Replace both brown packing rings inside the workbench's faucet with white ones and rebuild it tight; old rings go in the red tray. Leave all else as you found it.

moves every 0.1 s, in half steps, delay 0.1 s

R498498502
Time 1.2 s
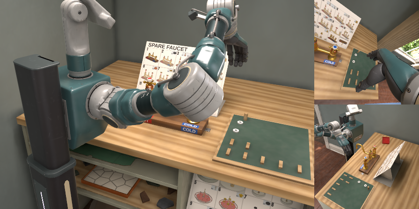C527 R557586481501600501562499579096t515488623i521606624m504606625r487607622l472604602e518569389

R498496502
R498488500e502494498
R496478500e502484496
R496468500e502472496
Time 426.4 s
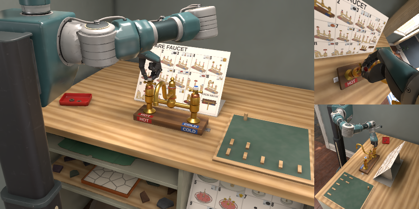C527 R494619541500600500593500537013t515532624i523559625m506561625r490543556l478542551e533552482

hold
R496500500
R496504500
R496508498
R496510498
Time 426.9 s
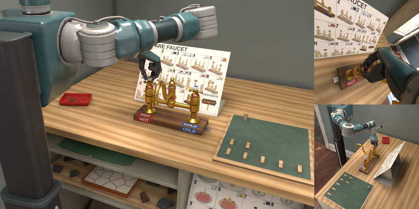C527 R494620541500600500593500537013t515532624i523559625m506561625r490543556l478542551e533552482

R496510498
R496512498
hold
hold
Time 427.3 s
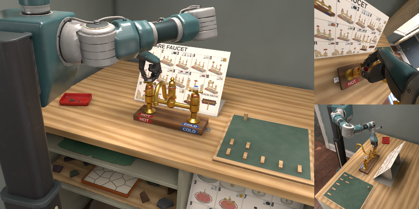C527 R494621541500600501593499537013t515532624i523558625m506561624r490543556l478542551e533553483

R496510498
hold
hold
R496510498
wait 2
R496500498
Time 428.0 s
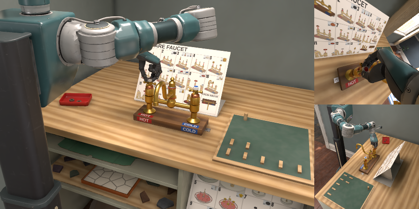C527 R494621541500600501593499537013t515532624i523558625m506561624r490543556l478542551e533553483

hold
R496498498
R496494498
hold
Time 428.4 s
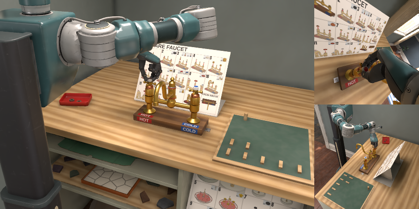C527 R494620541500600500593500537013t515532624i523558625m506561625r490543556l478542551e533553483

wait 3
R496496498
hold
hold
Rt501511497i499494498m500495498
Rt499500500i500499500m500499500
Rt500499500i500501500m500501500
Rt500499500i500501500m500501500
Rt500498499i500502499m500502499
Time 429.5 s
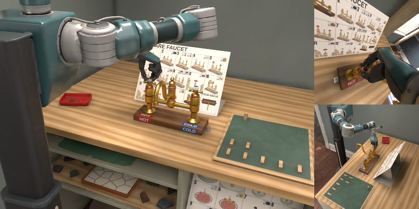C527 R494620541500600500593500537017t514530624i524561626m506563625r490543556l478542551e533553482

Rt500497500i499502500m500502500
Rt500492500i500511500m500509500r500498504l500499503
Rt501491500i500513500m500511500
Ri500510500m500508500r500498507l501498506
Rr500500504l500499503
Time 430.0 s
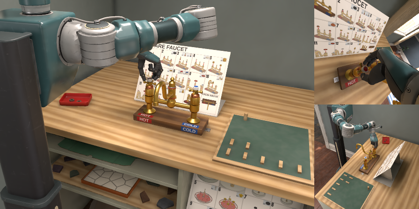C527 R494620541500600500593500537036t515522624i524573626m506573625r490541559l478541554e533553482

Rr500500504l500500503
Rl500500502
R496484498m501500500r500500502
R496456498r500500502
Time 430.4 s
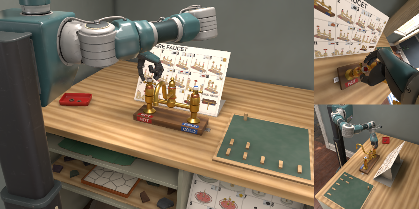C527 R494620541500600500593500537040t515520624i523575626m506575625r490541564l478540558e533552482

R496430496l501500501
R493418489r500499501e503460486
R492412483e500444484
R488410477l500499501e494422479
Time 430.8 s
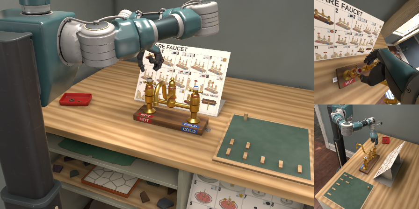C527 R493605540500600501593500537040t515520624i523575626m507575625r490540566l479540559e534543480

R488420477e492422477
R488436481e490434481
R493462487e494458485
R496484496
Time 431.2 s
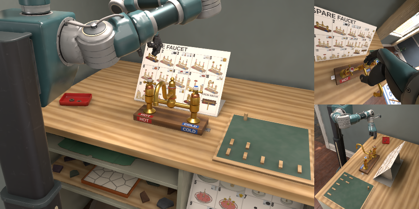C527 R491590536500600501593500537040t515520624i523575626m507575625r490540566l478539560e532529476

R498496500
hold
hold
hold
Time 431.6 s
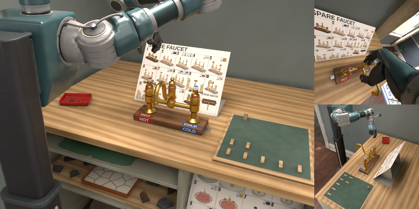C527 R492589536500600500593500537040t515520624i523575626m507575625r490540566l478539560e532529476

hold
hold
hold
hold
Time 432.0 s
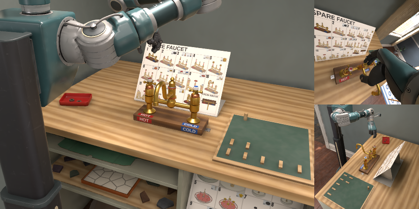C527 R491589535500600500593500537040t515520624i523575626m507575625r490540566l478539560e532529476

hold
hold
hold
hold
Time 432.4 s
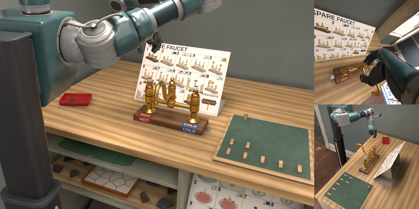C527 R491589535500600500593500537040t515520624i523575626m507575625r490540566l478539560e532529476

done
